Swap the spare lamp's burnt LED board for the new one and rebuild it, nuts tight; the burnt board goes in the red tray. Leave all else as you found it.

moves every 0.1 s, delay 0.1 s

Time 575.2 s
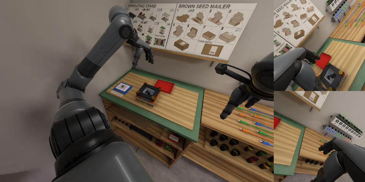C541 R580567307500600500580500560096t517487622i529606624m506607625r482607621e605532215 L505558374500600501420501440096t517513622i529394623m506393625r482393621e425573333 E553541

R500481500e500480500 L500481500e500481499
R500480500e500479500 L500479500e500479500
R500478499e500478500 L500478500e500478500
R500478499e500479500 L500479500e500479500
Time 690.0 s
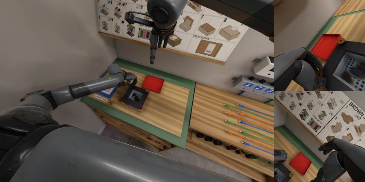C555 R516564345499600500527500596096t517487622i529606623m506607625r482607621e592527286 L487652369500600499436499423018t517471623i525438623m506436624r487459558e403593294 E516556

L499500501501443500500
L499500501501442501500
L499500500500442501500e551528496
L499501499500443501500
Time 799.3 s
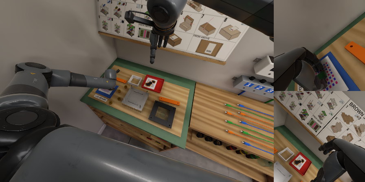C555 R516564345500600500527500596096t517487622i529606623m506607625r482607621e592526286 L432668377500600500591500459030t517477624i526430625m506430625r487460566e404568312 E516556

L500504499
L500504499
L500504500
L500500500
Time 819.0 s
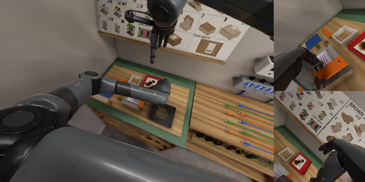C555 R516563345500600500527500596096t517487622i529606623m506607625r482607621e592526286 L510653342501600500591499460026t516475624i525433624m506433624r486457557e447585319 E516556

L499501500
L499502500
hold
L500503500
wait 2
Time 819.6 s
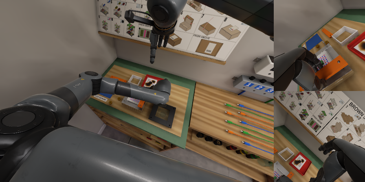C555 R516563345500600500527500596096t517487622i529606623m506607625r482607621e592526286 L510653343500600501592500460026t516475624i525433624m506433624r486457557e447585319 E516556

L500504501
L500506501
L500500501
hold
hold
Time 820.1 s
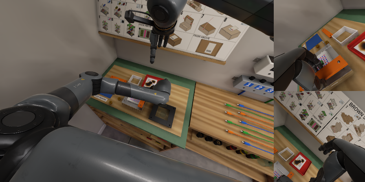C555 R516563345500600500527500596096t517487622i529606623m506607625r482607621e592526286 L510653343500600500591500460026t516475624i525433624m506433624r486457557e447585320 E516556

hold
hold
hold
L499496502
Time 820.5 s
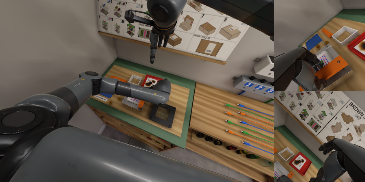C555 R516563345500600500527500596096t517487622i529606623m506607625r482607621e592526286 L510653343500600500592500460026t516475624i525433624m506433624r486457557e447585319 E516556

L499492502
L500489501
L500489501e500493504
L500493501
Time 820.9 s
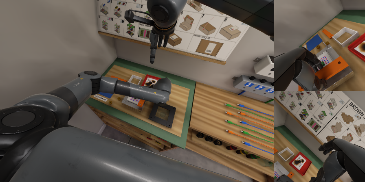C555 R516563345500600500527500596096t517487622i529606623m506607625r482607621e592526286 L510650342500600500591500460026t516476624i525433624m506433624r486457557e446583320 E516556

L500498500499500500500
Lm500513496
hold
hold
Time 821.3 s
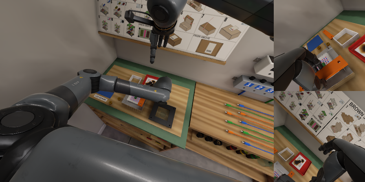C555 R516563345500600500527500596096t517487622i529606623m506607625r482607621e592526286 L509649343500600500592500460026t516475624i525433624m506433625r486457557e446583320 E516556

L501500498
L502501496501501500500
L501503497
L500505499
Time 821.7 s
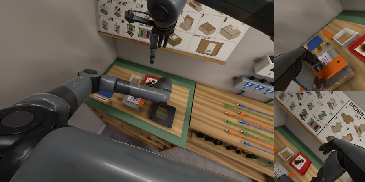C555 R516563345500600500527500596096t517487622i529606623m506607625r482607621e592526286 L510649342500600500591500459026t516475624i525433624m506433625r486457557e447584320 E516556

L500505500
L500505500
L500506500
L500506500
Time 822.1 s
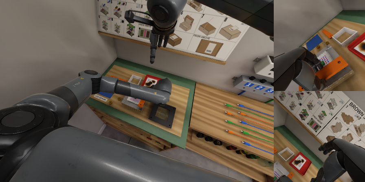C555 R516563345500600500527500596096t517487622i529606623m506607625r482607621e592526286 L510651342500600500591500459026t517475624i525433624m506433625r486457557e447584320 E516556

L500500500
hold
L500500500
hold
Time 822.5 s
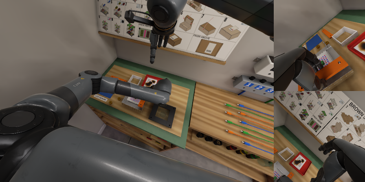C555 R516563345500600500527500596096t517487622i529606623m506607625r482607621e592526286 L510651342500600500591500459026t517476624i525433624m506433625r486457557e447584320 E516556

hold
hold
hold
L500500500500500499500
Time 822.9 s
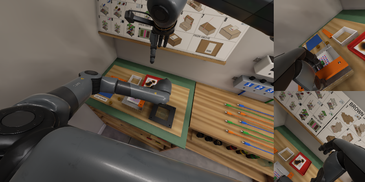C555 R516563345500600500527500596096t517487622i529606623m506607625r482607621e592526286 L510651342500600500591500459026t517476624i525433624m506433625r486457557e447584320 E516556

L501500500500501499500
hold
L500501500
L499501499
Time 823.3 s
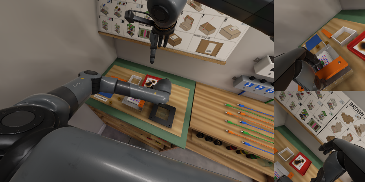C555 R516563345500600500527500596096t517487622i529606623m506607625r482607621e592526286 L510651342501600500591499458026t517476624i525433625m506433625r486457557e447584320 E516556

L499502499
L500502499
L500503498
L501503499
L500500500
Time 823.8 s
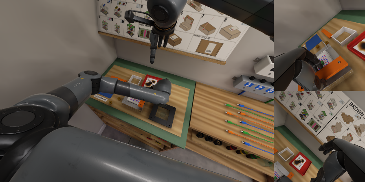C555 R516563345500600500527500596096t517487622i529606623m506607625r482607621e592526286 L510651342501600500591499458026t517475624i525433625m506433624r486457557e447585320 E516556

L501500500
hold
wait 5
L500501499
L500501498
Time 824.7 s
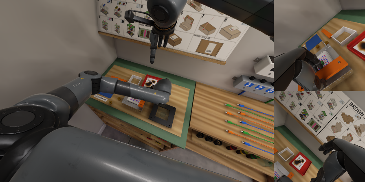C555 R516563345500600500527500596096t517487622i529606623m506607625r482607621e592526286 L510651342501600500591499458026t517475624i525433625m506433624r486457557e447585320 E516556

hold
L501502499499500500500t501474492
hold
L501503500
